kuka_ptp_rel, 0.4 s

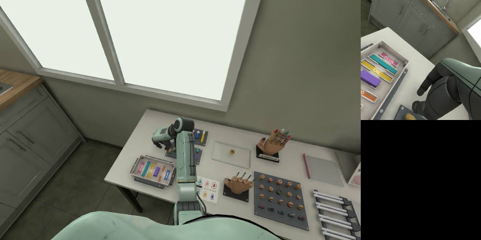R joints -43 18 94 32 -93 -63, 393 444 67, 8 1 -100, -37 93 -2, 5, tips 20 39 148, 21 74 150, 8 52 89, -13 49 79. Torso joints 669. Base. Head 41 49. Camera 89 52 847, 50 44 -75, 66 -75 0

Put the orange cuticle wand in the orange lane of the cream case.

PTP_REL {A1 5.67, A2 8.22, A3 -12.16, A4 -0.96, A5 2.01, A6 -8.71}
GRIP(0.0)
SET_thumb({thumb_x 0.5, thumb_y 5.6, thumb_z -1.5})
SET_index({index_x 0.5, index_y -4.7, index_z -1.1})
SET_middle({middle_x -0.4, middle_y -0.2, middle_z -1.7})
SET_ring({ring_x 0.0, ring_y 0.1, ring_z -2.8})
